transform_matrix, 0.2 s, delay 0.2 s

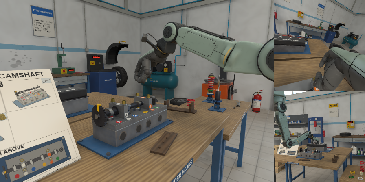R 653 80 1046, 22 30 -93, 95 -29 12, 8, tips 22 37 129, 24 76 131, 8 52 89, -13 49 79. Camera 11 483 1138, 84 -52 -17, -53 -85 -1
matrix: 0.235 0.948 0.216 0.653 0.906 -0.294 0.305 0.080 0.352 0.124 -0.928 1.046; gripper: 0.008; thumb: 0.022 0.037 0.129; index: 0.024 0.076 0.131; middle: 0.008 0.052 0.089; ring: -0.013 0.049 0.079

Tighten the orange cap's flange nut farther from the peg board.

matrix: -0.026 0.991 0.128 0.654 0.971 -0.005 0.240 0.080 0.238 0.130 -0.962 1.062; index: 0.023 0.076 0.131
